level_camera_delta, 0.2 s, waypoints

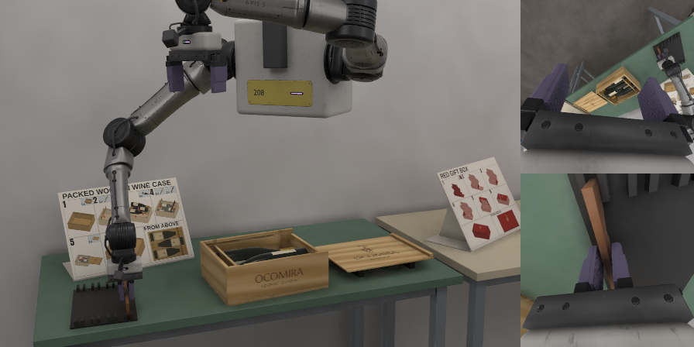R -400 700 1659, 0 100 0, -97 0 -25, 15. L -128 85 1247, 0 100 0, -85 0 52, 94. Base. Camera 748, -1 21 98, 100 2 0

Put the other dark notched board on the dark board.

R500500500500500500485 B500500500
